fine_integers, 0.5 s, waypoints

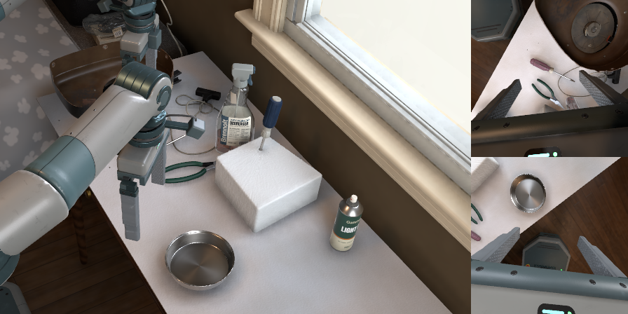R 601 46 292, 0 0 -100, 0 -100 0, 128. L 443 466 212, 0 0 -100, 0 100 0, 128. Camera 874 -690 1160, -12 72 -69, 97 23 7
60072,4617,29200,31408,-3,-19,12800,44323,46597,21190,5,-31410,7,12800

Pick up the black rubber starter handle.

60115,4598,29203,31408,-3,-19,12800,45617,48604,20438,1,-31506,128,4998
